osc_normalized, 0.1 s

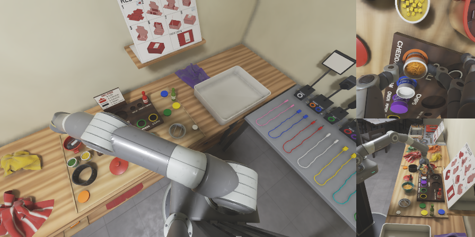R 327 655 76, 9 -8 -99, 66 75 0, 46, tips 0 -37 176, 30 101 173, 0 33 178, -30 100 173. Base. Camera 7 160 922, 51 2 -86, 4 -100 0

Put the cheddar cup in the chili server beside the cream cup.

[0.001, 0.001, -0.010, 0.000, 0.000, 0.000, 0.59, 0.000, 0.000, 0.000, 0.000, 0.000, 0.000, 0.000, 0.000, 0.000, 0.000, 0.000, 0.000, 0.000, 0.000, 0.000]
